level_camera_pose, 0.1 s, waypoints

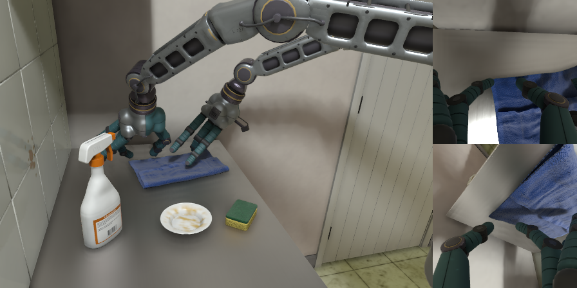R -33 503 1175, -42 88 21, -44 0 -90, 58, tips 0 -44 232, 37 164 207, 0 42 235, -37 164 207. L -247 503 1069, -14 88 45, 95 0 31, 57, tips 0 44 232, 37 -164 207, 0 -41 234, -37 -161 209. Camera 553, 2 39 92, 100 -5 0
R492626544458588521456500410058t500500500i500500500m500500500r500500500 L438626517486588545595500531057t500500500i500500500m500500500r500500500

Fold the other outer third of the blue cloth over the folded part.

R492631544457588520457499410058i500499500 L438631517486588545595500530057i500501500r500497497
